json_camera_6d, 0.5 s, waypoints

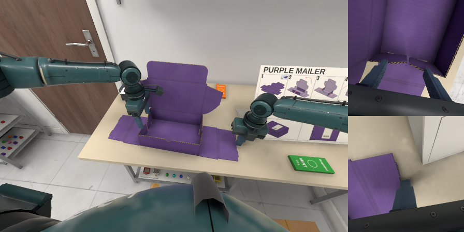R 273 110 575, -3 69 72, 98 17 -12, 0. L -125 10 578, 7 69 72, -19 72 -67, 74. Base. Head 11 46. Camera 503, 0 -70 -72
{"right": {"position": [0.273, 0.110, 0.575], "rotation": [0.202, -0.706, 0.679, 0.979, 0.165, -0.119], "gripper": 0.000}, "left": {"position": [-0.125, 0.010, 0.578], "rotation": [0.978, 0.092, -0.186, -0.194, 0.717, -0.670], "gripper": 0.074}, "base": [0.000, 0.000, 0.000], "head": [0.187, 0.803]}

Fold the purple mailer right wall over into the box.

{"right": {"position": [0.259, 0.092, 0.561], "rotation": [0.208, -0.720, 0.662, 0.931, 0.352, 0.091], "gripper": 0.000}, "left": {"position": [-0.123, 0.019, 0.585], "rotation": [0.978, 0.095, -0.183, -0.196, 0.708, -0.679], "gripper": 0.074}, "base": [0.000, 0.000, 0.000], "head": [0.186, 0.800]}
